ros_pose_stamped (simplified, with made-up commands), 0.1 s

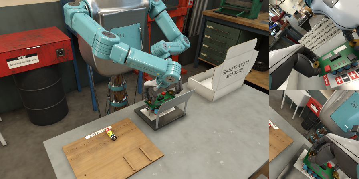R 429 -88 980, 0 0 -100, -100 6 0, 17, tips 15 31 124, 24 62 125, 6 64 125. L 435 51 979, 0 0 -100, -99 -15 0, 28, tips 15 -26 124, 24 -68 125, 6 -68 125. Base. Camera 994 -622 1557, -66 51 -55, 61 79 0
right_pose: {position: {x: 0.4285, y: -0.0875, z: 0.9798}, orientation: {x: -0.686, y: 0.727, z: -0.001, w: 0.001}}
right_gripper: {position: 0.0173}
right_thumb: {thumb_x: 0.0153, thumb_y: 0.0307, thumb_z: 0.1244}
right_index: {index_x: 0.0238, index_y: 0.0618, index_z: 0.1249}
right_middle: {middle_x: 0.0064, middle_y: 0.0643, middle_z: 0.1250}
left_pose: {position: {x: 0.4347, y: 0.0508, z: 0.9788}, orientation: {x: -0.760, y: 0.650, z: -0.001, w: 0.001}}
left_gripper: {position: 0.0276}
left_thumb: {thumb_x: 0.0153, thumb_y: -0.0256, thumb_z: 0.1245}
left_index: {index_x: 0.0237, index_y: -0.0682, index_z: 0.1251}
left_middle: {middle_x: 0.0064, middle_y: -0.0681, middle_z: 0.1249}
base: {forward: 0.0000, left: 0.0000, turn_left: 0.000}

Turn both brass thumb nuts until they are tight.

right_pose: {position: {x: 0.4282, y: -0.0854, z: 0.9798}, orientation: {x: -0.683, y: 0.730, z: -0.001, w: 0.001}}
right_gripper: {position: 0.0023}
right_thumb: {thumb_x: 0.0162, thumb_y: 0.0494, thumb_z: 0.1184}
right_index: {index_x: 0.0224, index_y: 0.0555, index_z: 0.1229}
right_middle: {middle_x: 0.0058, middle_y: 0.0540, middle_z: 0.1209}
left_pose: {position: {x: 0.4349, y: 0.0510, z: 0.9788}, orientation: {x: -0.757, y: 0.654, z: -0.001, w: 0.001}}
left_gripper: {position: 0.0192}
left_thumb: {thumb_x: 0.0152, thumb_y: -0.0300, thumb_z: 0.1244}
left_index: {index_x: 0.0237, index_y: -0.0643, index_z: 0.1251}
left_middle: {middle_x: 0.0065, middle_y: -0.0642, middle_z: 0.1248}
base: {forward: -0.0001, left: -0.0002, turn_left: 0.000}
